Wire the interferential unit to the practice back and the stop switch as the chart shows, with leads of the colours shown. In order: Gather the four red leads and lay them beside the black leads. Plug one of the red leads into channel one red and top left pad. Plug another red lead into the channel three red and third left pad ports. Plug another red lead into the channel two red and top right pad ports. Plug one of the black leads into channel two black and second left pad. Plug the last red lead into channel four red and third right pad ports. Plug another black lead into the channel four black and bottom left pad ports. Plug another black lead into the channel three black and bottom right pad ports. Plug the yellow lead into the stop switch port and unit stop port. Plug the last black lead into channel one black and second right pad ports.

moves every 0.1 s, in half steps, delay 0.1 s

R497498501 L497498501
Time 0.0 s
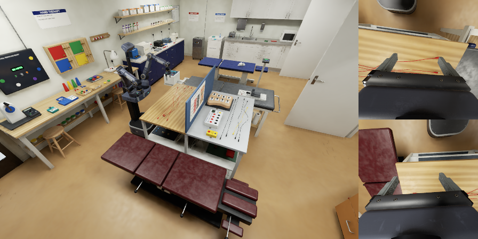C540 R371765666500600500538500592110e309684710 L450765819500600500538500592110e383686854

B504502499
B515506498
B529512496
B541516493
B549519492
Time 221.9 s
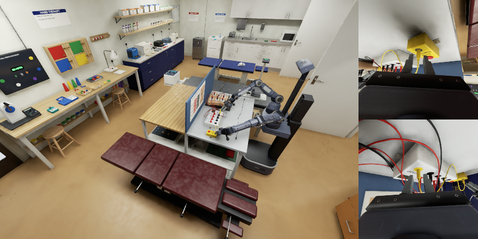C540 R638795643436573476535501406026e741717677 L603800544471573562409499459025e694743527

R573456555514492483500 L541446484473512500500
R571464560519490479500 L539452496466514500500
R569466560519488479500 L536456499466514500500
R570466562519488479500 L540456498466514500500
R574468565520488477500 L545462498467514498500
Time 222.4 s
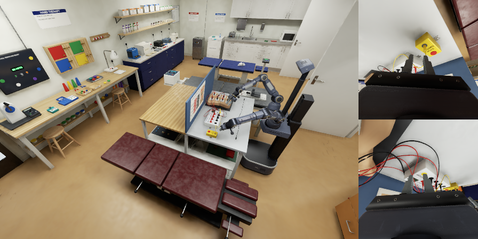C540 R657784658450585483544508411026e756704684 L613786540477587543405489471025e702722529

R579470567520488477500 L546468500467514498500
R586478573522488478500 L548476501469514499500
R588488579522488476500 L548484501473512500500
R586498578522488476500 L542494499477510501500
R585508577522488476500 L538500499479508500500
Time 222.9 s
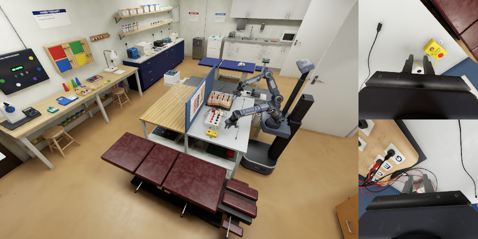C540 R679778678470595497556515418026e769696689 L625780540481596519402483487025e711706535

R588516580522488476500 L536504499479508500500
R588518580522488476500 L537506501479508500500
R588518579523488474500 L540508500477510499500
R585518577522488476500 L540510500477510499500
R586518580522488476500 L540514498475510498500
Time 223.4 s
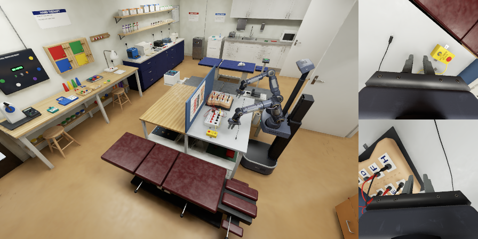C540 R702782699492599515569516429026e778692691 L635782539482598501402482499025e718698539

R586516578522486476500 L542516499475510500500
R586516578522488476500 L540516500475510500500
R586516578522488476500 L540516500475510498500
R581514574522488478500 L536516499477510499500
R583516577522488478500 L536518499477510499500
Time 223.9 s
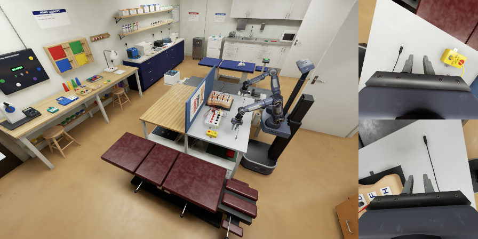C540 R725787720511593535580513441026e784690692 L645787539481596479402484512025e724693543

R581518576522488478500 L532518498477508499500
R575524568521488479500 L532522498475510500500
R561532553518490483500 L534530498473512500500
R544538539516492484500 L532536498471512499500
R529542526513494485500 L527542496468512500500
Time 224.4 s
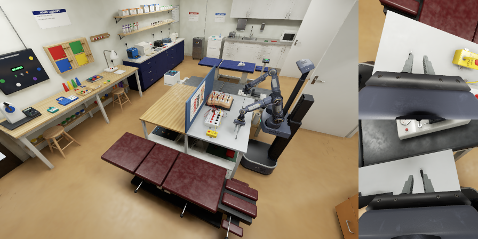C540 R745794738523581554588507452026e786690694 L654794538478589459404488526025e725691548

R519548519512494487500 L520548496466514500500
R513552512512494489500 L514550496466514500500
R510546507509494490500e454532513 L510544495471512499500
R507532504507496492500 L508532496477510499500
R506520502506498495500 L507518498485506500500
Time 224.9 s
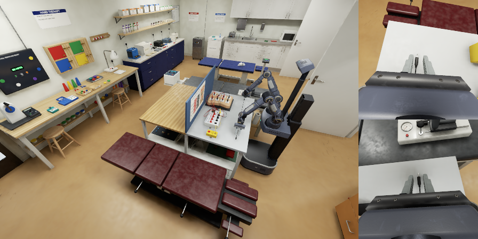C540 R749807742529572563591501458026e774697697 L658807537472573438408498539025e714696560

R502506501503498499500 L504506499
hold
R503498499
hold
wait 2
L501498498
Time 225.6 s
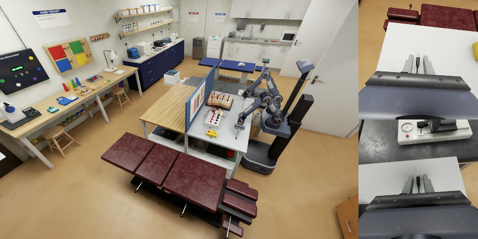C540 R749809743529571564591500459026e771699698 L658809537471571435409500541025e711698563

hold
L501500498
hold
hold
R500524500 L502524501
R497546501 L502546501
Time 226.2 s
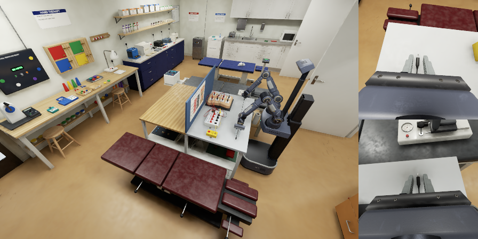C540 R749810743529571564591500459026e771699698 L658809537471571436409500541025e711699563

R497542501 L500542500
R500526500 L502526501
R504514499 L504512501
L502504501
R502500501
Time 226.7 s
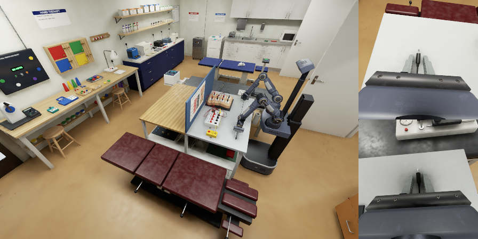C540 R748818743529571564591500459026e764705699 L658818537471571435409500541025e705704566

hold
R502502501500500500474 L503500499500502500474
hold
hold
hold
hold
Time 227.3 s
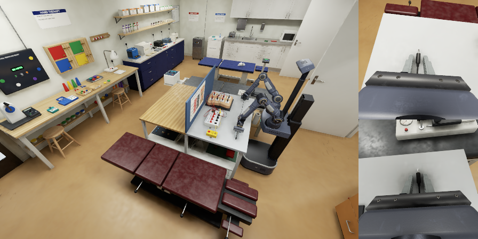C540 R748818743529571564591500459026e764706699 L658818537471571436409500541025e705704566

hold
hold
hold
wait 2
R499482496 L503480505
R492458491499500502500 L503456511502498501500
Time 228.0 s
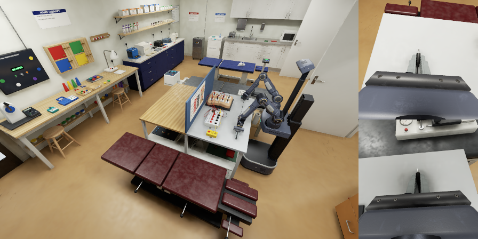C540 R748818743529571564591500459011e764706699 L658818537471571436409500541010e705704566

R476434490491504510500 L494434519513494500500
R457422490481510519500 L484422524525490500500
R449418494478514522500 L478418524532488500500
R446420498478514524500 L473420527532488500500
R442420498477512526500 L470420528534486498500
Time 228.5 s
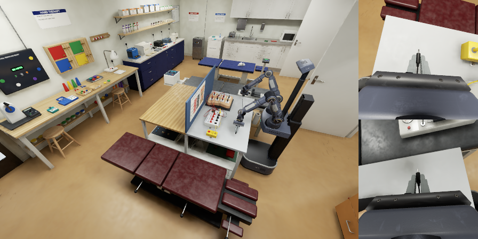C540 R738799741523582552587507451011e777696697 L654799544475582448406493534010e717694557

R442418498477512526500 L473418527534486498500
R442416498477514526500 L473418527534488498500
R444420499475514526500 L472420529534488500500
R438420497475514526500 L469422532534486500500
R436426496478514524500 L467428531532486500500
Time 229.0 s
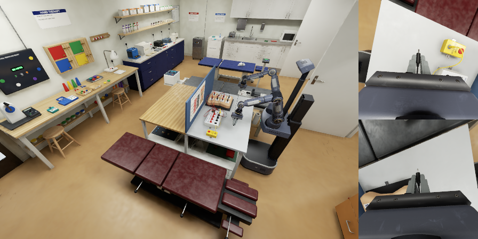C540 R722776740506595530577514438011e787692698 L646776552481595474403486518010e726690549

R427430493477514526500 L461432538532488500500
R421438492477512526500 L457440543532488498500
R413448491477514526500 L451446549532488500500
R407458489477514526500 L445456554534488500500
R402468485477514526500 L441468559534488500500
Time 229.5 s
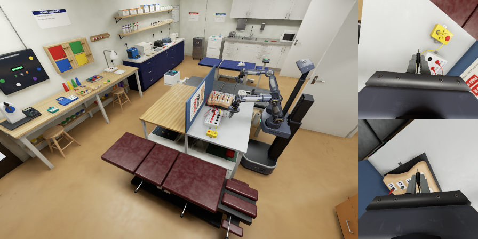C540 R699759738485598508564516425011e781696701 L633759564484599502401484502010e721693549

R398478484477514526500 L439478560532488500500
R397490482477512526500 L438490562532488500500
R399498482477512526500 L438498564534488500500
R405504482477514526500 L439508560532488500500
R411512482477514526500 L441520555532488500500
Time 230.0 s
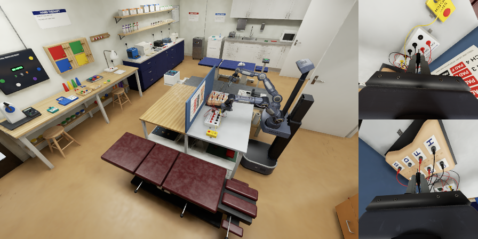C540 R671756734462592490551512415011e765710705 L616756581484594530402488486010e705706553

R420526487477514526500 L447542548534486500500
R434540496478514524500 L457562535535486501500
R449552509480512523500 L471576518535486501500
R462558519483510520500 L487582502534486500500
R472562523486508517500 L500582494529488501500
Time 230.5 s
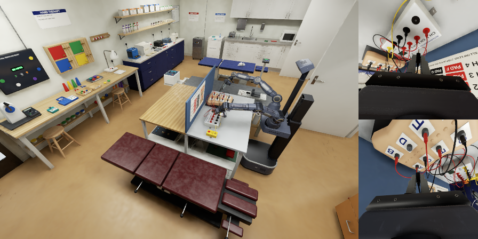C540 R651766733441578478538503408011e756724709 L603772591479580556404496471010e694721552

R481562521492506512500 L507576492521492500500
R488564517496504507500 L516572490510496501500
R491562514 L522566490
R495548509 L519546493
R498532506 L514532494
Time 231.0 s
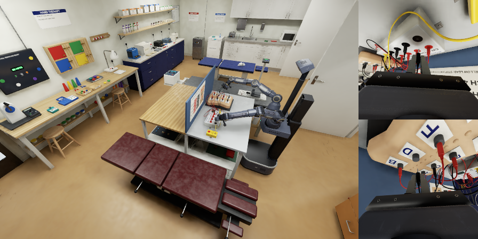C540 R646784738435572476534500406011e753737714 L606792589476572565406500466010e695726541

R503516503 L509516497
hold
R504498499
hold
R503500499
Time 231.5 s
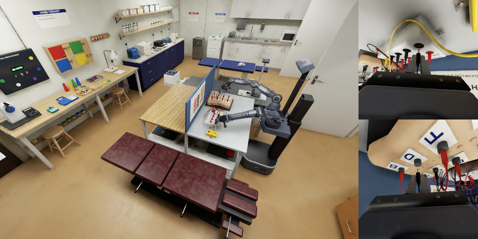C540 R646787739435572476534500406011e752740714 L607795588476572565406500466010e695727539

R503506499 L502504501
R503510497 L504510501
R505512497 L504512499
R504510499 L503510499
R504510499 L502510501
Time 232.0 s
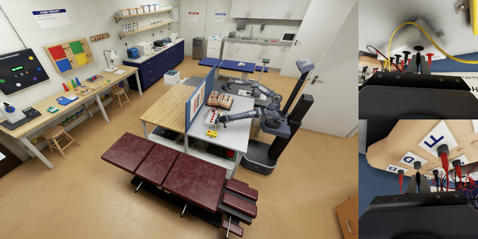C540 R646790739435572476534500406011e753741714 L607798588476572565406500466010e694728539

R503508499 L502510501
R503506499
hold
hold
R503514499 L502512501
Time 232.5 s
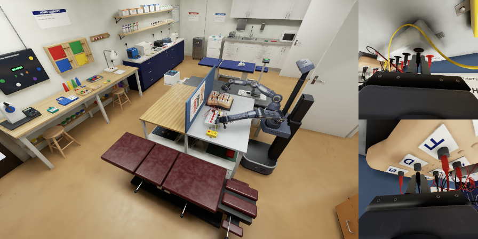C540 R646791739434572476534500406011e753741715 L607799588476572565406500466010e694729539

R505524497 L504522499
R505530497 L504526499
R507534498 L504528499
R508534496 L504528499
R505522497 L504518499
